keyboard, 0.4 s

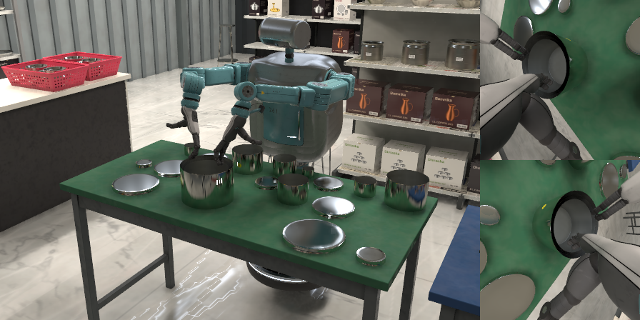R -232 619 1775, -65 76 3, 58 53 -62, 96, tips 15 -37 106, 21 129 107, 4 130 108. L 0 619 1633, 32 75 -57, 82 -53 -24, 96, tips 15 37 106, 21 -130 107, 4 -130 108. Base. Camera 803, 0 36 93, 100 1 0

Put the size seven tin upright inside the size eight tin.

R> r11 L> d1 r11 s1
